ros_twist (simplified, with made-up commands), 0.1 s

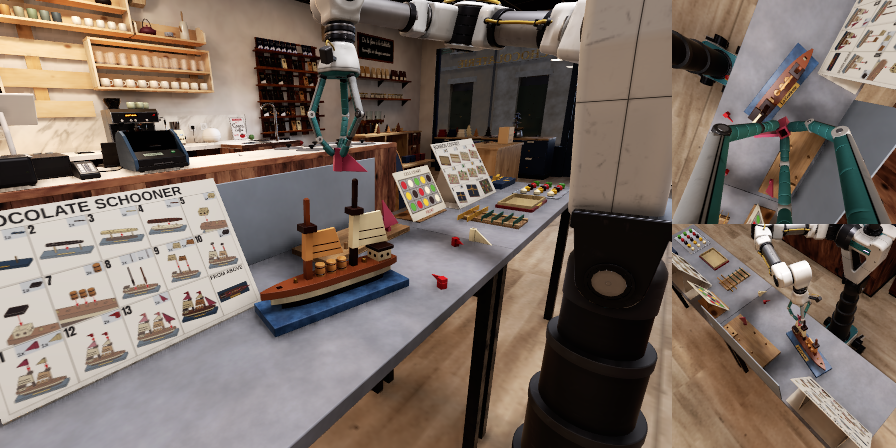R 483 5 320, 2 5 -100, 100 -7 2, 14, tips 0 -15 199, 9 7 198, -11 8 199. Base. Camera -13 535 386, 66 -69 -30, -73 -68 -3

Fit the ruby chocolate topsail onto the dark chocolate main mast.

twist: {linear: {x: -0.074, y: -0.029, z: 0.029}, angular: {x: 0.01, y: -0.06, z: 0.59}}
gripper: {position: 0.000}
thumb: {thumb_x: 0.000, thumb_y: 0.000, thumb_z: 0.000}
index: {index_x: 0.000, index_y: 0.000, index_z: 0.000}
middle: {middle_x: 0.000, middle_y: 0.000, middle_z: 0.000}
cmd_vel: {linear: {x: 0.000, y: 0.000}, angular: {z: 0.00}}
